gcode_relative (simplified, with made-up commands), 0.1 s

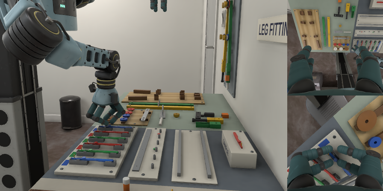R 273 -108 12, -6 5 -100, 62 78 0, 8, tips 19 -12 109, 19 12 109, -19 12 109, -19 -12 109. L 434 125 409, 0 0 -100, 0 -100 0, 112, tips 19 66 131, 19 -66 131, -19 -66 131, -19 66 131. Base. Camera 515 -957 316, -13 97 -23, 99 13 -1

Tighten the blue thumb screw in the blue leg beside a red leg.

T1 G91 G1 X-1.1 Y-4.7 Z-0.2 A0.1 B-0.1 C12.7 S8.4
